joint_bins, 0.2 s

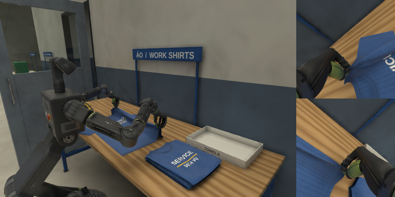R joints 52 53 -39 99 51 -78 31, 559 -317 94, 1 1 -100, 100 0 1, 1, tips 16 31 124, 22 47 125, 6 47 126, -12 46 122, -28 49 109. L joints 54 50 -41 99 48 -80 35, 565 295 95, 1 -1 -100, -100 -2 -1, 0, tips 16 -31 124, 21 -47 124, 6 -45 125, -12 -47 122, -28 -49 109. Torso joints 346. Base. Camera -243 -1181 619, 61 75 -26, 77 -64 -3

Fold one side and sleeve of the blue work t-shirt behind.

128 134 132 139 133 122 132 0 128 128 128 128 128 128 128 128 128 128 128 128 128 128 128 128 134 131 139 132 121 132 0 128 128 128 128 128 128 128 128 128 128 128 128 128 128 128 128 128 128 128
